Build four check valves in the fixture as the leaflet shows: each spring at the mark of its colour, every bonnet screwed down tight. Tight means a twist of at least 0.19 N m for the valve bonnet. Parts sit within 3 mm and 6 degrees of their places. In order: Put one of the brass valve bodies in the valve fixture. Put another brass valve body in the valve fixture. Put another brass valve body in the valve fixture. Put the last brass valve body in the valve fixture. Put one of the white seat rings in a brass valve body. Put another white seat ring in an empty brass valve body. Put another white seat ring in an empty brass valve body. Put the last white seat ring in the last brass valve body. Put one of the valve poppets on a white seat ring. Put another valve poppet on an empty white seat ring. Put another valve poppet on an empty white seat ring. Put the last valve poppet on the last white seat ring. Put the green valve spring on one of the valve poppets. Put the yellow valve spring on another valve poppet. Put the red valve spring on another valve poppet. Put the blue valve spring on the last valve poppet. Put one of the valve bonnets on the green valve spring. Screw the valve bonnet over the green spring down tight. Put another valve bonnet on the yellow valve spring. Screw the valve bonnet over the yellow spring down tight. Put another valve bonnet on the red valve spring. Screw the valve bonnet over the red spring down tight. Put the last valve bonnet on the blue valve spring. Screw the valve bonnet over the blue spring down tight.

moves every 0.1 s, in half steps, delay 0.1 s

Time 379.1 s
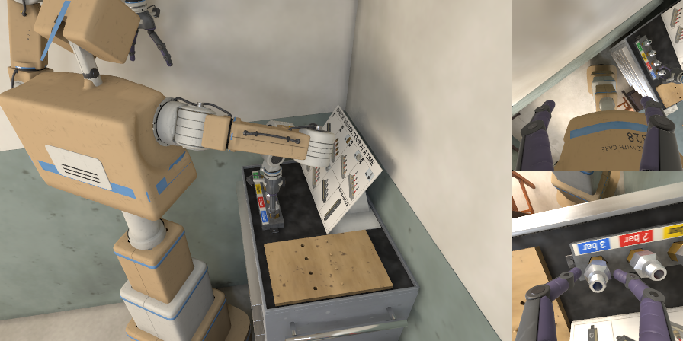C538 R501716471500600500500500600048t500467646i500532647e526625430 L407599526500600500591500458126t500575646i500426647e348537501

R497498500500386500500
R497496500500386500500
R498496497500386500500
R498496497500386500500e502492503
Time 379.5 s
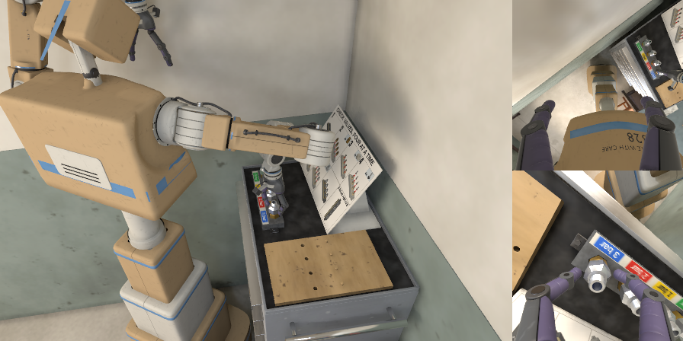C538 R501717471500600500427500568048t500467646i500532647e526625431 L407599526500600500591500458126t500575646i500426647e348537501

R497496500500384500500
R497496500500384500500
R497498500500384500500
R497498500502386499500
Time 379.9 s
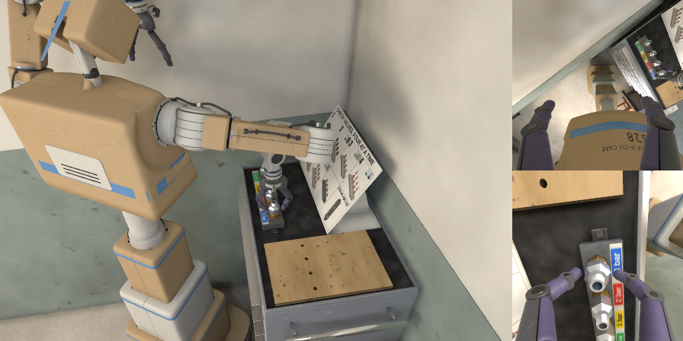C538 R501717471500600500400500492048t500467646i500532647e526623431 L407599526500600500591500458126t500575646i500426647e348537501

R496496498502388499500
R496496498500386500500
R497498500500386500500e502492506
R497498500500386500500
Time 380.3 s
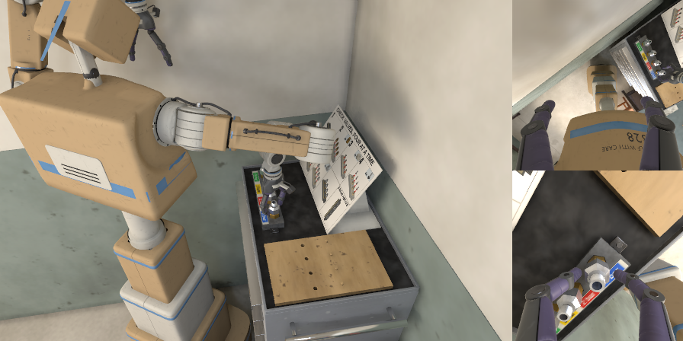C538 R501717471500600500437500422048t500467646i500532647e526623431 L407599526500600500591500458126t500575646i500426647e348537501

R497496500500384500500
R498496497500386500500
R498496497500386500500
R496496498500388500500
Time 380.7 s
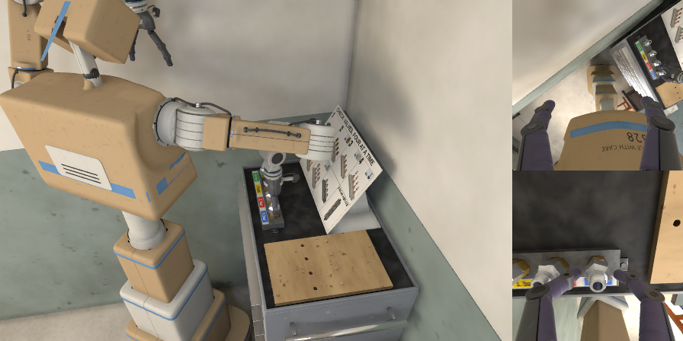C538 R501717471500600500515500401048t500467646i500532647e527622432 L407599527500600500591500458126t500575646i500426647e348537501

R497498500500386500500
R497498500502384499500t500506500i500494500
R497496500502386499500t500512500i500488500e501492504
R497496500500394500500t500512500i500488500
